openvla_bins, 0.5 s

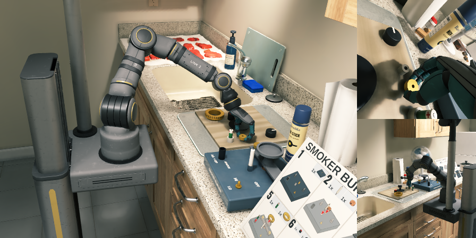R 239 62 1302, -4 88 47, 80 31 -52, 21, tips 13 20 104, 20 54 105, 5 54 106. Base. Camera 1611, 4 -88 -47

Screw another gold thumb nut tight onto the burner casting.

128 116 122 128 128 128 20 128 128 128 128 128 128 128 128 128 128 128 128
